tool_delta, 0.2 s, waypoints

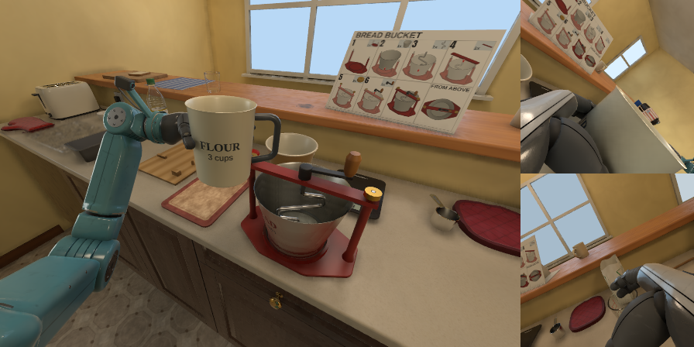R 635 192 -58, -53 37 76, 82 0 57, 96, tips 15 -18 119, 21 112 120, 4 113 122. L -67 146 336, 64 -2 -77, -77 -10 -63, 96, tips 11 11 123, 22 -108 123, 3 -105 125. Base. Head 23 34. Camera 454, 0 56 83, 100 0 0

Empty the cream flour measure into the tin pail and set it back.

R500500500500500500499t500500500i500500500m500499500 L486512532484504490491t505451502i499533506m501517501 E499500
